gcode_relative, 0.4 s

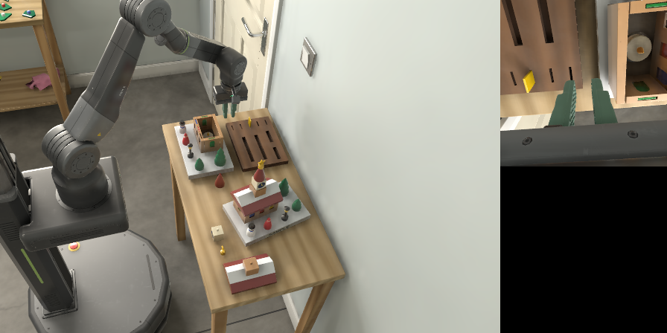R 576 201 113, -1 0 -100, -100 0 1, 17. Base. Camera 210 -938 1273, 24 59 -77, 95 -30 7

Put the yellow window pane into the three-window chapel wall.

G91 G1 X75.0 Y13.8 Z-27.8 A-0.2 B-0.4 C0.0 S17.0
